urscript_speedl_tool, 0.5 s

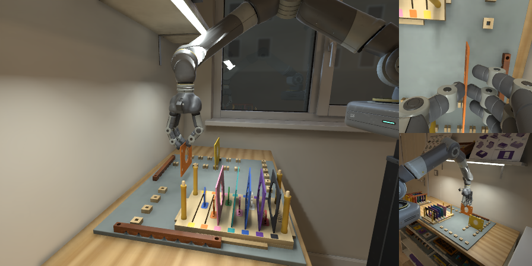R -49 198 772, 0 100 2, -98 -1 20, 0, tips 0 -11 175, 30 18 178, 0 10 175, -30 18 178. Base. Camera 361, 0 21 98, 100 -1 0

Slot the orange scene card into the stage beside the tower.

speedl(in_tool([0.063, -0.195, -0.001, 0.00, -0.02, 0.00]), a=5)
rq_move(255)
set_thumb([0.000, 0.000, 0.000])
set_index([0.000, 0.000, 0.000])
set_middle([0.000, 0.000, 0.000])
set_ring([0.000, 0.000, 0.000])
set_base([0.000, 0.000, 0.000])
